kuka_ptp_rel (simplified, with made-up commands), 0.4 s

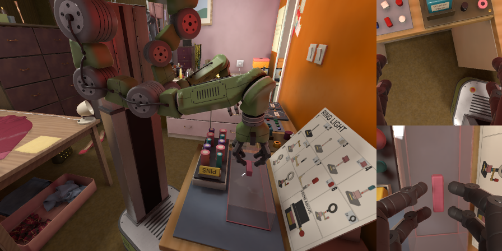R joints -25 -7 68 44 52 -125 46, 492 39 135, 2 17 -98, 90 42 9, 25, tips 18 -22 146, 18 19 145, -18 19 145, -18 -19 145. L joints 66 -51 52 115 61 -122 84, 265 411 151, 40 12 -91, 21 -98 -4, 126, tips 18 74 147, 18 -74 147, -18 -74 147, -18 74 147. Torso joints 744. Base. Camera 641 -443 495, -58 68 -45, 77 64 -3

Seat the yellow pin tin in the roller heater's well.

R: PTP_REL {A1 0.00, A2 0.20, A3 -3.57, A4 0.63, A5 -2.56, A6 4.24, A7 -2.92}
R: GRIP(31.4)
L: PTP_REL {A1 0.06, A2 -0.04, A3 -0.01, A4 0.05, A5 0.03, A6 -0.01, A7 -0.04}
